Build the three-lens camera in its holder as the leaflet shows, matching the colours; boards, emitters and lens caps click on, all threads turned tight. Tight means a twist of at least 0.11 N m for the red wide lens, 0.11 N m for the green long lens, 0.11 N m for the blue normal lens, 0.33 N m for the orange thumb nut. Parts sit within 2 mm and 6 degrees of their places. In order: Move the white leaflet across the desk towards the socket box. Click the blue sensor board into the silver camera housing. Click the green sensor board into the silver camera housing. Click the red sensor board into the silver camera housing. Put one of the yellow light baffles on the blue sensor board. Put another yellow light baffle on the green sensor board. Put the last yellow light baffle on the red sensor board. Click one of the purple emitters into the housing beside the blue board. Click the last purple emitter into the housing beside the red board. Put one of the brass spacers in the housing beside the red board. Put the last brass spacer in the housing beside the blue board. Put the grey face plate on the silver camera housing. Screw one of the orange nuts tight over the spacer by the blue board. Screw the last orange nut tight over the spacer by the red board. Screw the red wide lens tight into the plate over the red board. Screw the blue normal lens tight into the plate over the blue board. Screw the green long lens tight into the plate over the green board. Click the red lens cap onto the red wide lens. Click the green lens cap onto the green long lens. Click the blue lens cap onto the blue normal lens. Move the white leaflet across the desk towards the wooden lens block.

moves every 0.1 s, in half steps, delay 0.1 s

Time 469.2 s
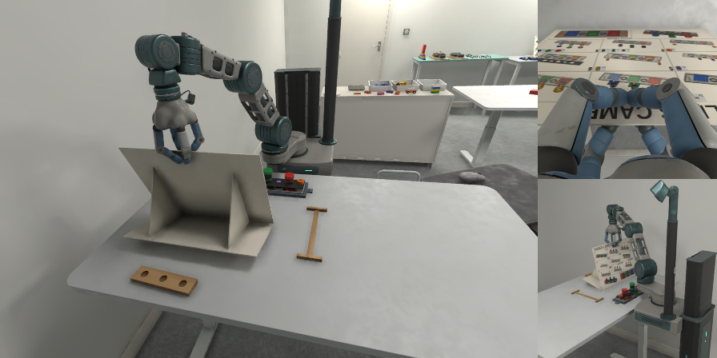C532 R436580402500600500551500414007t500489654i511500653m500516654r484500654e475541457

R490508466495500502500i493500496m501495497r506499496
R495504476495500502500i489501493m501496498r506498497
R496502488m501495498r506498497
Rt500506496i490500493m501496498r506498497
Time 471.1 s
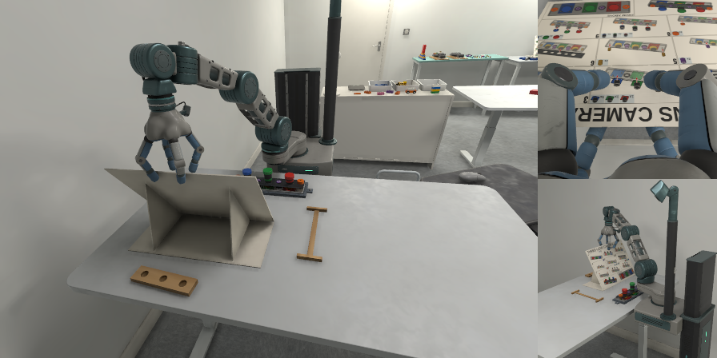C532 R434583391495600493553497415067t500459657i541500658m500545658r449500657e474545452

R497508486497500503500i501500500r506500500
R498506488497500501500
R498498490497500501500
R497484492494500504500
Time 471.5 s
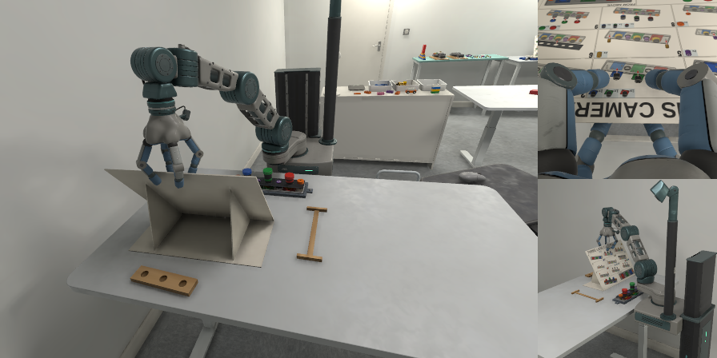C532 R433585389494599491553496416066t500458657i542500658m500543658r457500657e474546451

R498468495489498506500
R500458494486498507500
R499456493485498509500
R497460492487498510500
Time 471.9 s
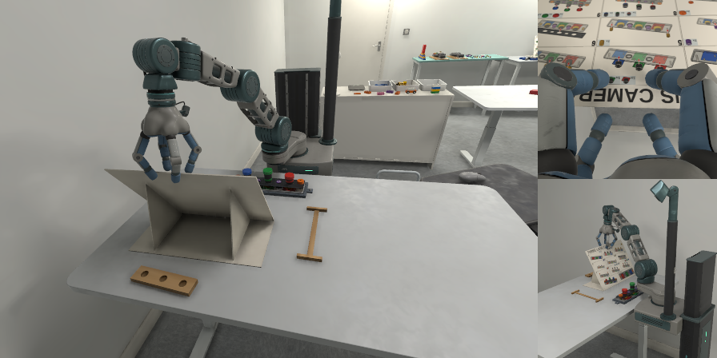C532 R433579387491598484554492416066t500458657i542500658m500543658r457500657e475544452

R500468494491498507500
R500478496494500504500
R499488497
hold
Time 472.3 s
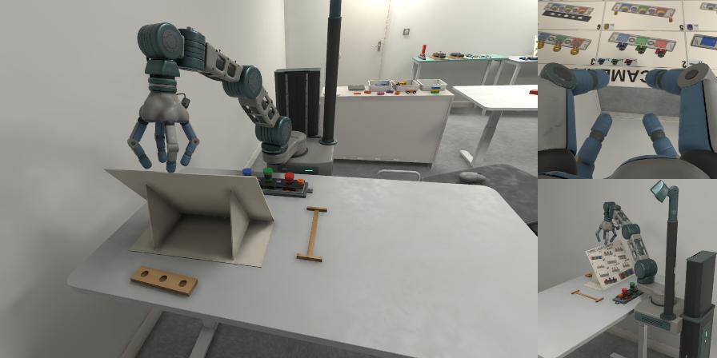C532 R432572385486596477556489418066t500458657i542500658m500543658r457500657e476542454

hold
hold
R512498514503500499500
R524498532506500496500
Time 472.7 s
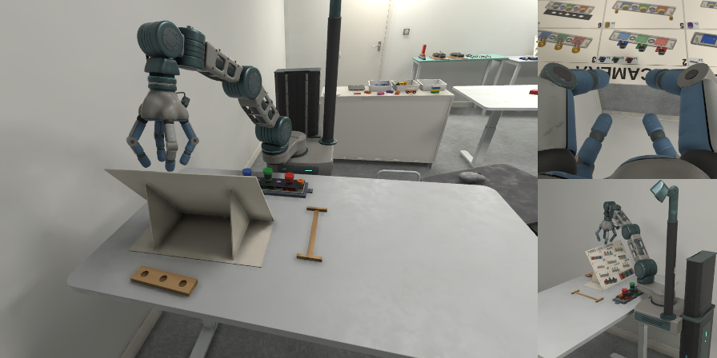C532 R433572385486596477556489418066t500458657i542500658m500543658r457500657e476542454

R539494551511500494500
R551492565515500489500
R560492575518500488500
R564494581520500489500
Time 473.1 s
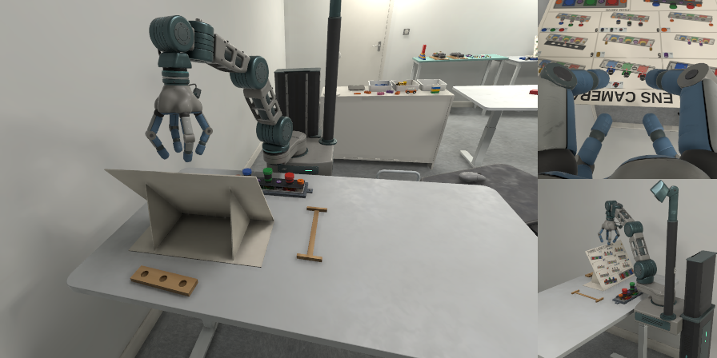C532 R442570397491599485555493417066t500458657i542500658m500543658r457500657e482537461

R565494583520500489500
R565494583518500488500
R564496585513500490500
R566498586509500495500
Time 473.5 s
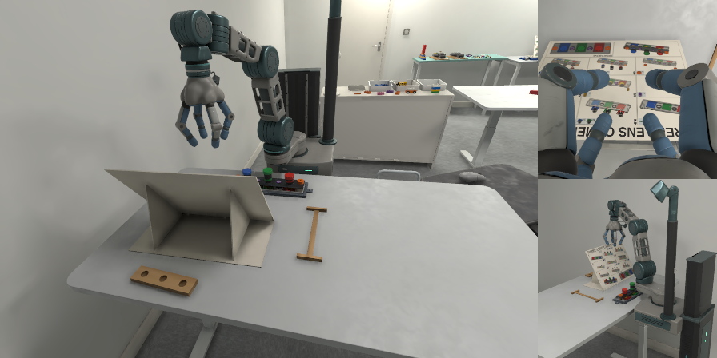C532 R455569415498600497555499416066t500458657i542500658m500543658r457500657e491531472

R568500587
R569500585
R566500586
R564500585
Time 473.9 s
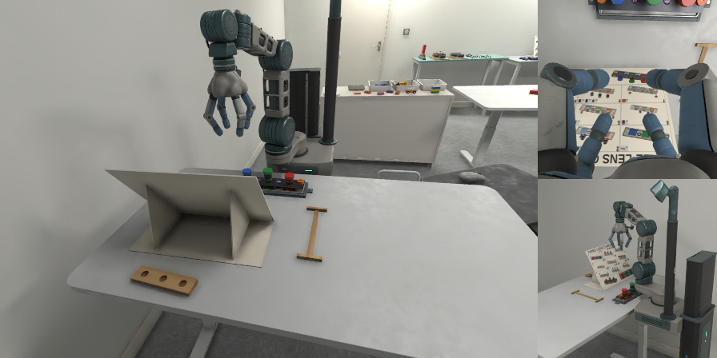C532 R470570434499600499555500416066t500458657i542500658m500543658r457500657e503529490

R562500580
R557500571
R546500561
R536500548
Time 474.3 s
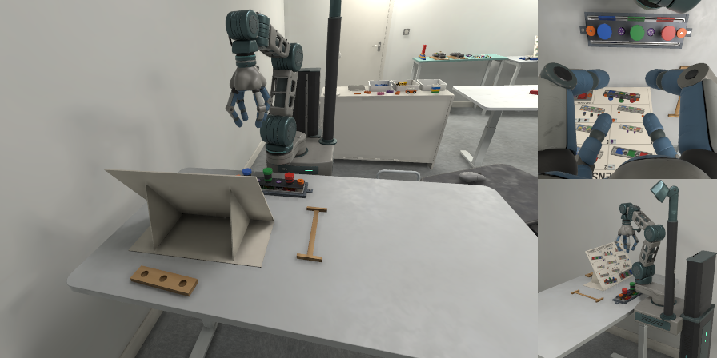C532 R482570450499600499555500416066t500458657i542500658m500543658r457500657e514533507

R526500532
R516500518
R508500508
hold
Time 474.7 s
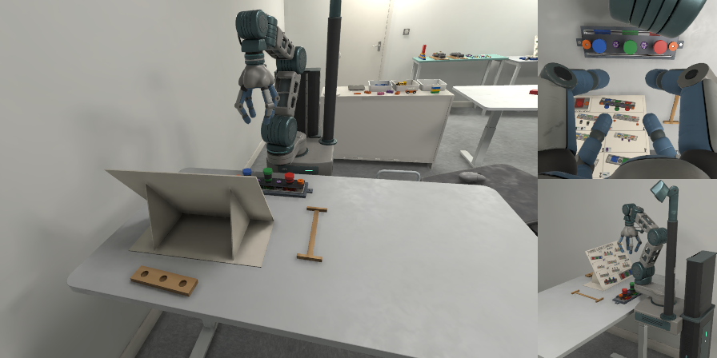C532 R487570456499600500555500416066t500458657i542500658m500543658r457500657e518536513

hold
hold
hold
hold
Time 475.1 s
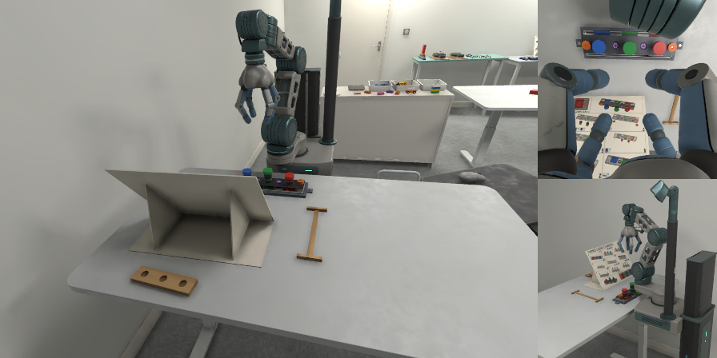C532 R487570456500600500555500416066t500458657i542500658m500543658r457500657e518536513

hold
hold
hold
hold
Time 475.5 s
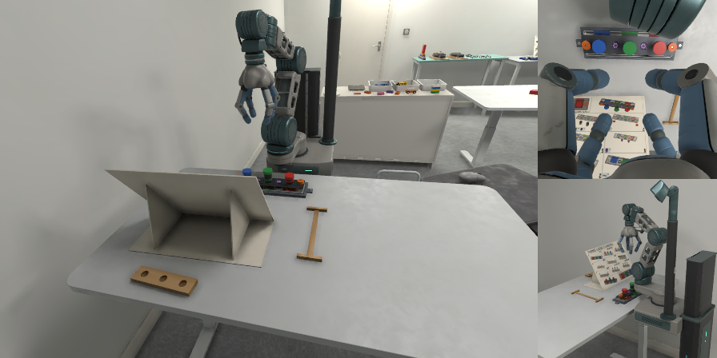C532 R487570456500600500555500416066t500458657i542500658m500543658r457500657e518536513

done
